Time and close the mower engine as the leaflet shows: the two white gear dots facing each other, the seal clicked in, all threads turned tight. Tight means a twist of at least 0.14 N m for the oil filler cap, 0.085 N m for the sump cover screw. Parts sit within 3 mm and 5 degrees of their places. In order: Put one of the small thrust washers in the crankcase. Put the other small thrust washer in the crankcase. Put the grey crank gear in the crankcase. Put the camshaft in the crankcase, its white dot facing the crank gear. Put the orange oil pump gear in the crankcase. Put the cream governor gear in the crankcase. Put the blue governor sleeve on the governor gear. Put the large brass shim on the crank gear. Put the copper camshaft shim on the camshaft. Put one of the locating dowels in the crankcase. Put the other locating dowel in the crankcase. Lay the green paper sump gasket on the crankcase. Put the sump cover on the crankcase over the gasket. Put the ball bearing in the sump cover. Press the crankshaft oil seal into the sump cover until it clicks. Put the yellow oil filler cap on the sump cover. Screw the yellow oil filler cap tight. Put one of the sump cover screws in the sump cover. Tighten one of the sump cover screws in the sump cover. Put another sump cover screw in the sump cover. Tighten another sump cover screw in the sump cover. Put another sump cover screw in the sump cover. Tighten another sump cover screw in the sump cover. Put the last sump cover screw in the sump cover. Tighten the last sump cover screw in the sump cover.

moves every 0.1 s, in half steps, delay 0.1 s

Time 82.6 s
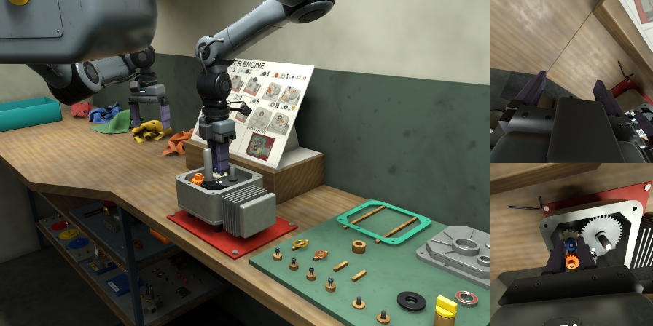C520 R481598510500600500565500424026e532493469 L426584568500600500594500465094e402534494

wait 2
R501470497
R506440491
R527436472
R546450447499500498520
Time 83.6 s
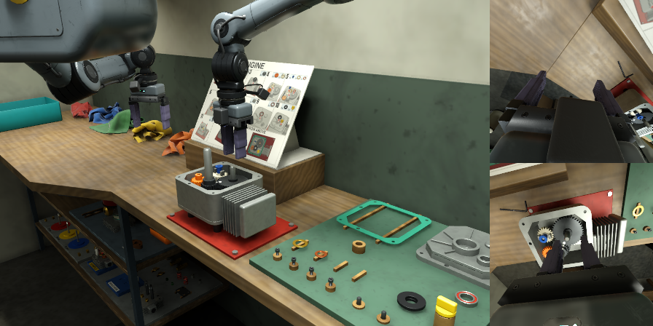C520 R497586491500600500565500424046e554485453 L426584568500600500594500465094e402535494

R577516407
R579518406
R577518407
R576522408e545494391
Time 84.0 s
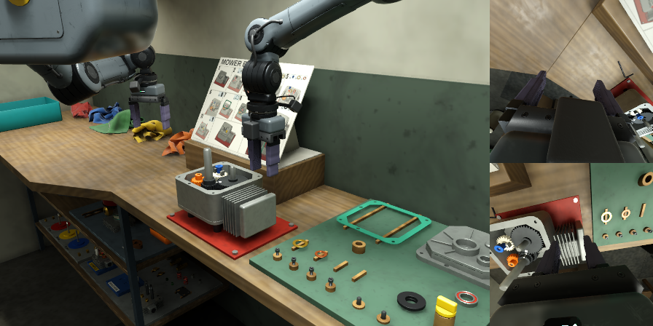C520 R514590470500600500565500424046e568485430 L426584568500600500594500465094e402534494

R565544420
R553570438
R530594463
R513602487
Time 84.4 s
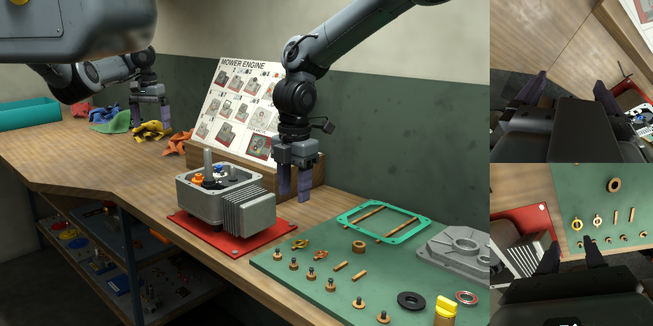C520 R527602454500600499565500424046e572490415 L426584568500600500594500465094e402534494

R502586499e486538526
R500560500
R500530500
hold
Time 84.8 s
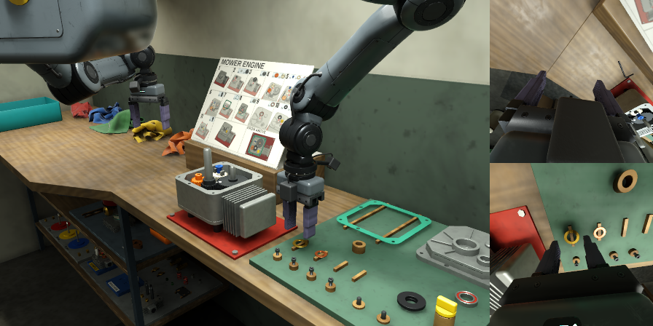C520 R528618454500600499565499424046e569496420 L426584568500600500594500465094e402534494

hold
hold
R500500500
R500504500
R503516501502502499500
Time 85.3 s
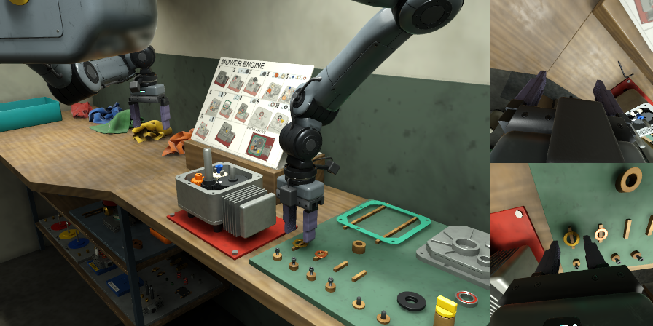C520 R528619454500600499565500424046e569497420 L426584568500600500594500465094e402534494

R503526501
R500524500
R500516500
hold
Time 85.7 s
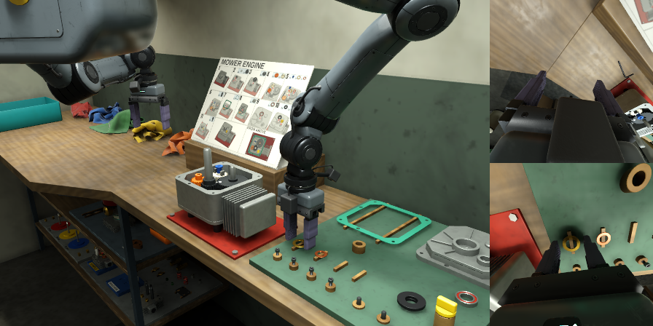C520 R528624454500600500564500423046e568499421 L426584568500600500594500465094e402534494

hold
R500500500500500500481
hold
hold
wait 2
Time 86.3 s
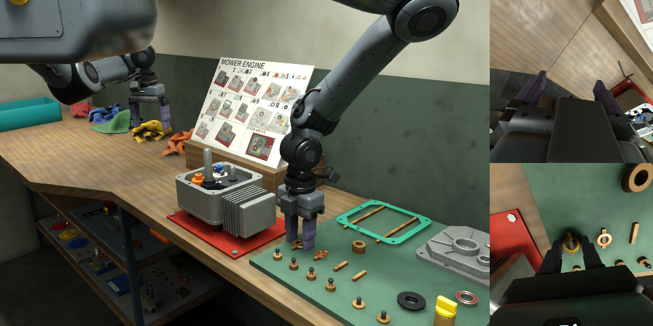C520 R528624454500600500564500423033e568499421 L426584568500600500594500465094e402534494

hold
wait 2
R500474500500500500490
R500444500
R501418502
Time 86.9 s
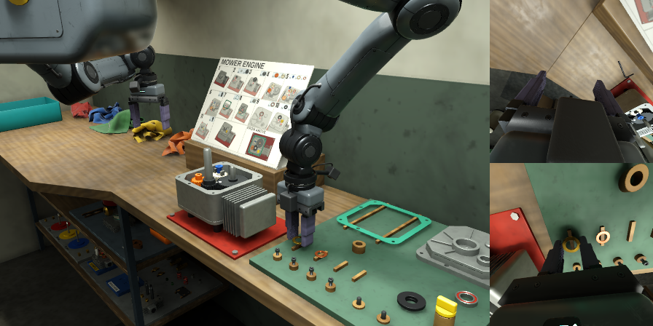C520 R528618454500600500564500423033e570496418 L426584568500600500594500465094e402534494

R498400501e520446472
R487392509e514448486
R470396523498498501500e503458512
R445418544498496501500e489474556
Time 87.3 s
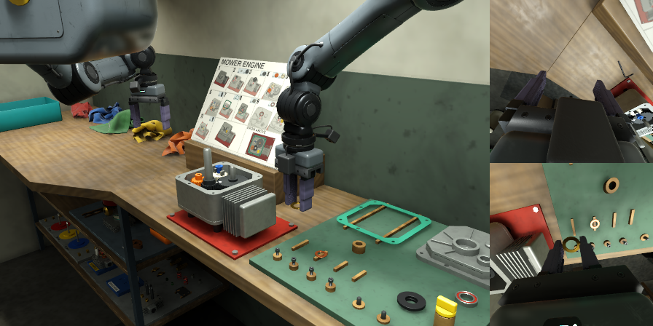C520 R525595456500600501564501424033e572486415 L426584568500600500594500465094e402534494

R425442560498494501500e474484594
R411458569500494500500
R410464570500494500500
R410468570500494500500
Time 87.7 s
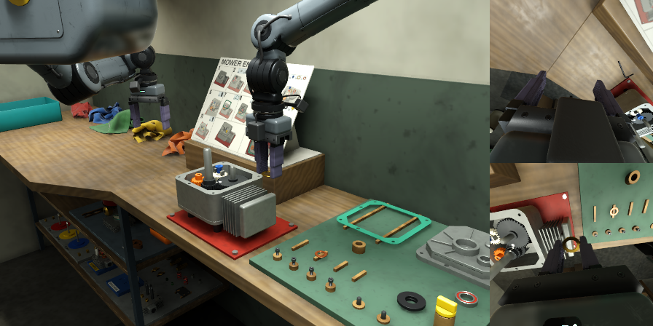C520 R507585470500600500568500426033e565483437 L426584568500600500594500465094e402534494

R410470570500494500500
R408468571500494500500e429484596
R410468570500494500500e420468592
R420472563500494500500e423460578
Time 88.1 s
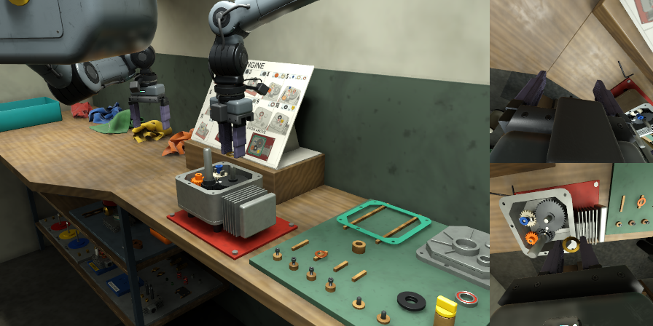C520 R487578486500600500571500430033e549480459 L426584568500600500594500465094e402534494

R431478556500494500500 Le499502498
R454496538
R472514523
R488516508
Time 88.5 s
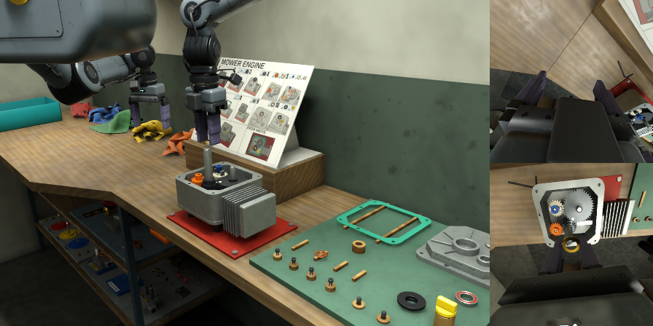C520 R476577495500600500573500431033e537477468 L426584568500600500594500465094e402535494

hold
R500500500
hold
hold
R500510500498498501500
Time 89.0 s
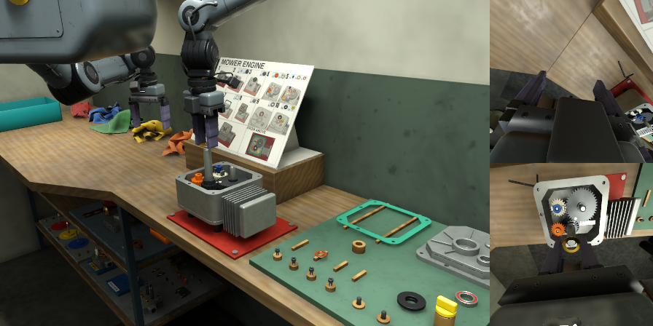C520 R476577495500600500573500431033e537478469 L426584568500600500594500465094e402535494

R500520500
R500524500
R500528500
R500542500
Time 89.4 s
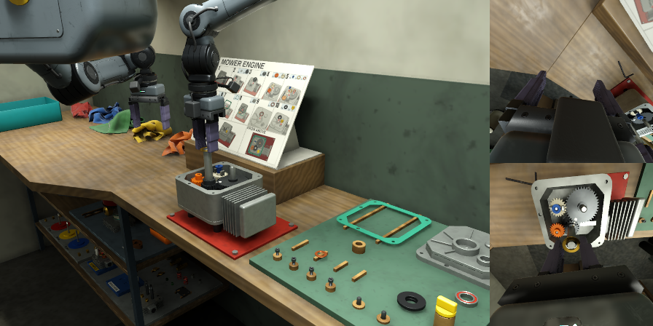C520 R476582495500600499573500432033e536481469 L426584568500600500594500465094e402535494

R500556500
R500562500
R500560500
R500544500
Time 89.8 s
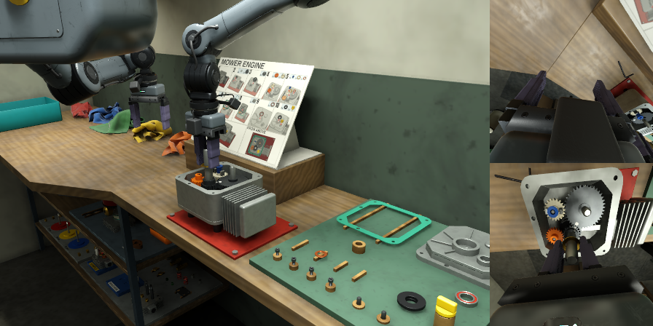C520 R476594495500600499573500432033e534489469 L426584568500600500594500465094e402535494

R500528500
R502514499
hold
hold
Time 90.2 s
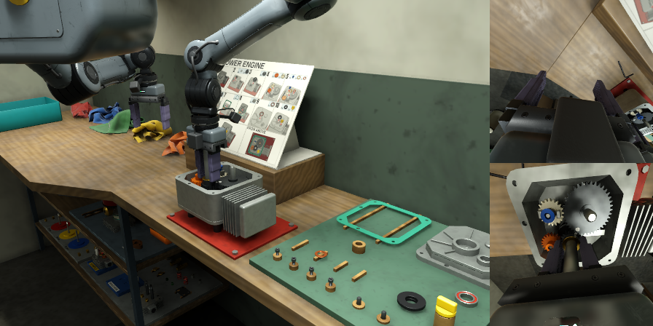C520 R476599495500600500573500432033e533492469 L426584568500600500594500465094e402535494

R500500500500500500510
R500500500500500500506
hold
hold
hold
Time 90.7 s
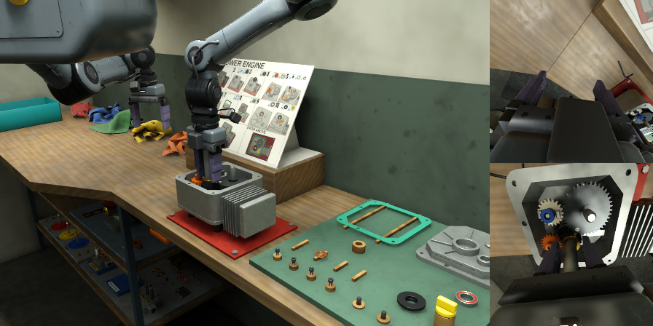C520 R476599495499600500573500432040e533492469 L426584568500600500594500465094e402535494

hold
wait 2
R500474500
R501442502
R501414502
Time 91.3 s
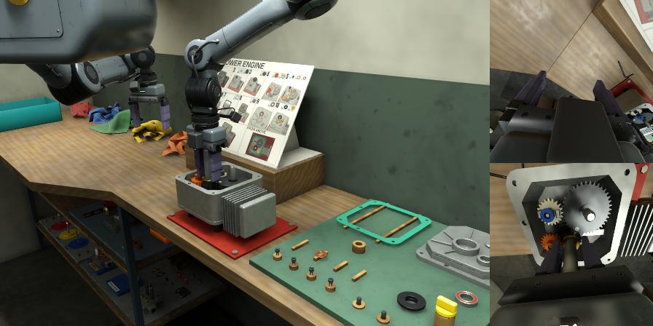C520 R476595495499600500573500432039e535488469 L426584568500600500594500465094e402535494

R502402499e516434499
R514412488
R528436477499502498500
R549478458
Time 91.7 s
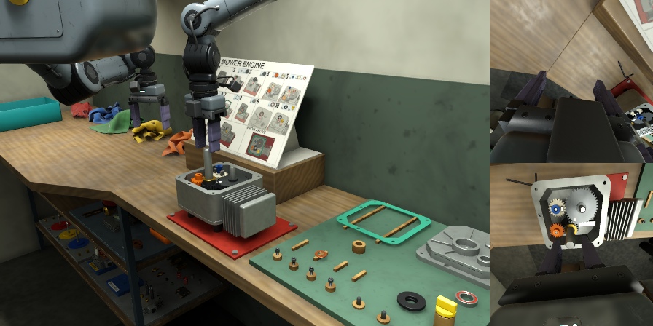C520 R478576493500600500573500432039e540476466 L426584568500600500594500465094e402535494

R564514445500504500500
R576538434500504500500
R580546432500504500500
R579550430500506500500
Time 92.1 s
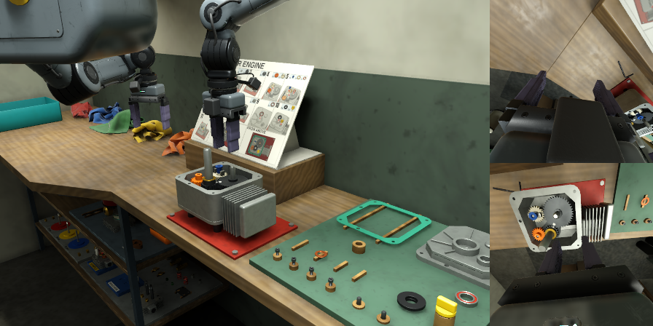C520 R493580481500600500571500430039e555480452 L426584568500600500594500465094e402535494

R580550432e556516419
R580550432500504500500
R580550432500506500500
R579550430
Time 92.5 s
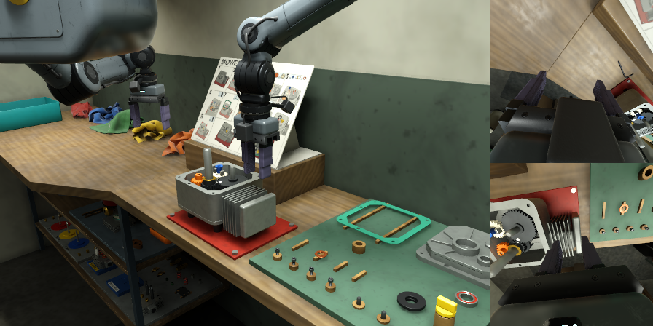C520 R510591466500600500569500427039e567484433 L426584568500600500594500465094e402534494

R580548432500504500500
R582550433500506500500e528520387
R578552433
R568562443500504500500
